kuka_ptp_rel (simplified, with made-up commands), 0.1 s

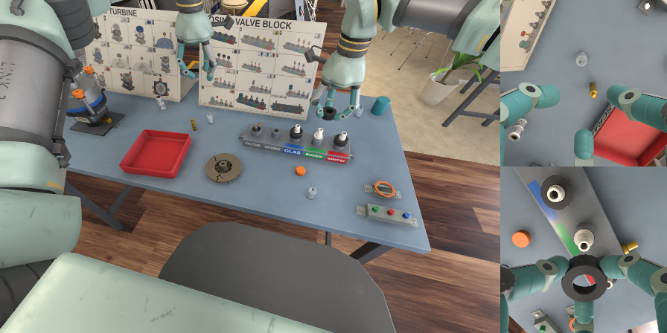R joints 108 14 -104 69 -103 106 -102, 577 -75 153, 0 1 -100, 52 -85 0, 31, tips 0 -22 146, 20 12 146, -21 13 145. L joints 115 28 -120 52 -98 109 -134, 623 294 191, 0 1 -100, -47 -88 -1, 45, tips 0 31 147, 26 -16 146, -26 -15 147. Torso joints 301. Base. Head 14 52. Camera 92 14 489, 60 16 -79, 25 -97 0

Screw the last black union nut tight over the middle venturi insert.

R: PTP_REL {A1 0.13, A2 0.31, A3 0.11, A4 0.63, A5 -0.04, A6 -0.07, A7 0.37}
R: GRIP(16.4)
L: PTP_REL {A1 0.28, A2 0.25, A3 0.08, A4 0.78, A5 -0.07, A6 -0.11, A7 0.54}
L: GRIP(44.7)
SET_base({forward 0.4, left 0.3, turn_left 0.00})
